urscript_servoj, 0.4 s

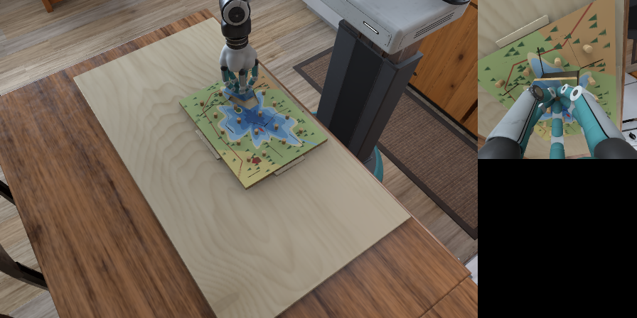R joints 8 31 126 19 24 -129, 472 -23 79, 3 13 -99, -24 96 12, 8, tips 0 -11 147, 11 -3 147, 7 10 147, -8 10 147, -11 -4 147. Torso joints 844. Base. Camera 893 624 907, -28 -45 -85, -83 55 -1
servoj([0.1374, 0.5345, 2.2032, 0.3297, 0.4138, -2.2540])
rq_move(243)
set_thumb([0.000, -0.011, 0.147])
set_index([0.011, -0.003, 0.147])
set_middle([0.007, 0.010, 0.147])
set_ring([-0.008, 0.010, 0.147])
set_little([-0.011, -0.004, 0.147])
set_torso([0.844])
set_base([0.000, 0.000, 0.0000])

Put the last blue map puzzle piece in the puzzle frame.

servoj([0.1152, 0.5753, 2.2222, 0.3726, 0.3636, -2.3487])
rq_move(255)
set_thumb([0.000, -0.004, 0.143])
set_index([0.000, 0.001, 0.140])
set_middle([0.002, 0.001, 0.141])
set_ring([-0.001, 0.001, 0.141])
set_little([-0.002, -0.001, 0.142])
set_base([0.000, 0.000, -0.0001])
